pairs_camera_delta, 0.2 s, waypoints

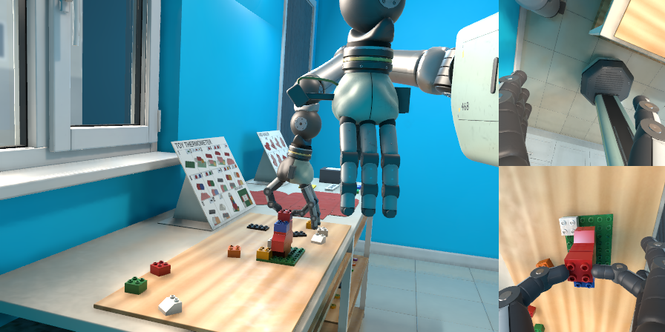R 95 122 1157, -19 97 16, 93 23 -29, 25, tips 0 -24 130, 23 78 145, 0 18 130, -23 79 145. L 137 31 574, -5 99 12, 6 -12 99, 126, tips 0 76 145, 23 -74 147, 0 -74 147, -23 -74 147. Base. Camera 373, 5 -99 -12

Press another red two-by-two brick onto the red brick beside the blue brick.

R: position x=+1 y=+1 z=+2 rotation rx=+0.0 ry=+0.1 rz=+0.0 grip=-15 thumb thumb_x=+0 thumb_y=+20 thumb_z=-13 index index_x=+0 index_y=+0 index_z=+0 middle middle_x=+0 middle_y=-28 middle_z=-19 ring ring_x=+0 ring_y=+1 ring_z=+0 | L: position x=+0 y=+0 z=+0 | base forward=+0 left=+0 turn_left=+0.0
